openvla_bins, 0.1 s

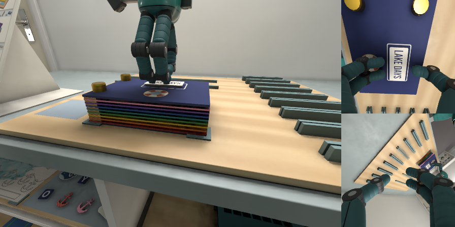R 449 -210 168, -59 69 41, -68 -15 -72, 27, tips 0 -23 145, 12 22 146, -12 21 146. L -11 -59 247, 1 91 42, 22 -41 88, 42, tips 0 30 130, 12 -29 131, -12 -28 131. Base. Head 13 25. Camera 896, 0 -91 -42

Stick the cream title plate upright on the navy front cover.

128 128 128 128 128 128 54 128 128 128 128 128 128 128 128 128 128 128 128 128 128 128 86 128 128 128 128 128 128 128 128 128 128 128 128 128 128
